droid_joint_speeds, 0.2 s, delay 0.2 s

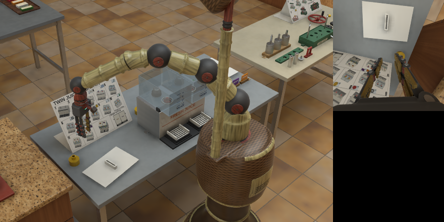R joints -46 42 19 59 0 60 28, 551 540 192, 0 -1 -100, -31 95 -1, 40. Torso joints 192. Base. Camera -985 1368 1616, 59 -53 -61, -66 -75 1

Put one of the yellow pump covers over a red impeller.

[-0.08, 0.58, -0.18, -0.50, 0.00, 0.10, -0.09, 0.70, 0.000, 0.000, 0.000, 0.00]
